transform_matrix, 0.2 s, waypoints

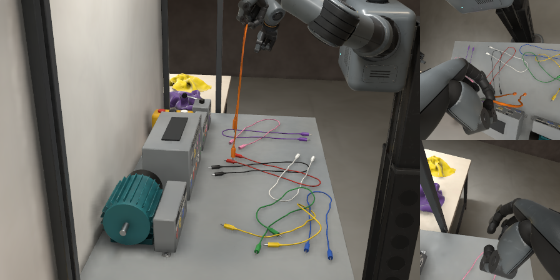R 408 -473 323, 36 5 -93, -28 -94 -16, 10, tips 17 28 108, 26 65 109, 6 44 75, -13 40 67. L 439 214 564, 37 25 -90, 57 71 42, 0, tips 17 -39 107, 24 -48 109, 6 -45 63, -14 -43 56. Base. Camera 388 1640 847, 9 -91 -40, -99 -11 1
right matrix: 0.888 -0.285 0.362 0.408 -0.324 -0.945 0.050 -0.473 0.328 -0.162 -0.931 0.323; gripper: 0.010; thumb: 0.017 0.028 0.108; index: 0.026 0.065 0.109; middle: 0.006 0.044 0.075; ring: -0.013 0.040 0.067
left matrix: -0.739 0.566 0.365 0.439 0.663 0.707 0.246 0.214 -0.119 0.424 -0.898 0.564; gripper: 0.000; thumb: 0.017 -0.039 0.107; index: 0.024 -0.048 0.109; middle: 0.006 -0.045 0.063; ring: -0.014 -0.043 0.056
base: 0.000 0.000 0.000

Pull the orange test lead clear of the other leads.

right matrix: 0.889 -0.283 0.361 0.408 -0.322 -0.945 0.051 -0.473 0.327 -0.161 -0.931 0.323; thumb: 0.018 0.029 0.108; index: 0.025 0.065 0.109; middle: 0.006 0.044 0.074
left matrix: -0.737 0.564 0.373 0.473 0.665 0.706 0.245 0.188 -0.125 0.429 -0.895 0.564; gripper: 0.001; thumb: 0.021 -0.059 0.095; index: 0.023 -0.028 0.092; ring: -0.013 -0.043 0.056
